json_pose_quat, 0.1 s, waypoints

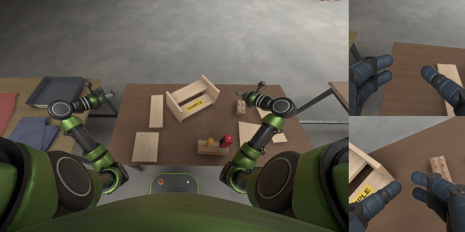R 551 -388 298, 72 -13 -69, -29 -95 -12, 12, tips 0 -15 145, 12 14 146, -12 14 146. L 552 369 326, 86 0 -51, 0 -100 0, 35, tips 0 27 146, 12 -26 147, -12 -26 147. Base. Head 0 60. Camera 99 0 857, 50 0 -87, 0 -100 0
{"right": {"position": [0.551, -0.388, 0.298], "rotation": [0.002, 0.904, -0.158, 0.396], "gripper": 0.012, "thumb": [0.000, -0.015, 0.145], "index": [0.012, 0.014, 0.146], "middle": [-0.012, 0.014, 0.146]}, "left": {"position": [0.552, 0.369, 0.326], "rotation": [0.001, 0.870, -0.001, 0.493], "gripper": 0.035, "thumb": [0.000, 0.027, 0.146], "index": [0.012, -0.026, 0.147], "middle": [-0.012, -0.026, 0.147]}, "base": [0.000, 0.000, 0.000], "head": [0.000, 1.050]}

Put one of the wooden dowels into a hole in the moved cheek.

{"right": {"position": [0.553, -0.399, 0.281], "rotation": [0.006, 0.907, -0.224, 0.355], "gripper": 0.013, "thumb": [0.000, -0.016, 0.145], "index": [0.012, 0.014, 0.147], "middle": [-0.012, 0.014, 0.147]}, "left": {"rotation": [0.001, 0.872, -0.001, 0.489], "thumb": [0.000, 0.026, 0.146], "index": [0.012, -0.026, 0.146]}, "base": [0.001, 0.000, 0.000], "head": [-0.002, 1.051]}
